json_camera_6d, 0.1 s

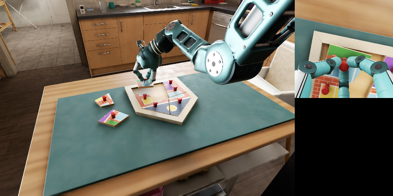R -8 -84 741, -15 61 78, 99 10 12, 12, tips 0 -14 152, 13 7 152, -12 7 152. Base. Camera 436, -1 -82 -58
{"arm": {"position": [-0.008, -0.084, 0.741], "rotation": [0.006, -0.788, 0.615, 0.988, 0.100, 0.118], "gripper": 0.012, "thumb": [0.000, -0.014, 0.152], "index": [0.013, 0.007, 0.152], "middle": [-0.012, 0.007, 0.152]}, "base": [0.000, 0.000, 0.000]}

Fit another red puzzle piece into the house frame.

{"arm": {"position": [-0.023, -0.079, 0.739], "rotation": [-0.042, -0.791, 0.610, 0.984, 0.074, 0.164], "gripper": 0.000, "thumb": [0.000, -0.005, 0.148], "index": [0.003, 0.001, 0.146], "middle": [-0.001, 0.000, 0.146]}, "base": [0.000, 0.000, 0.000]}
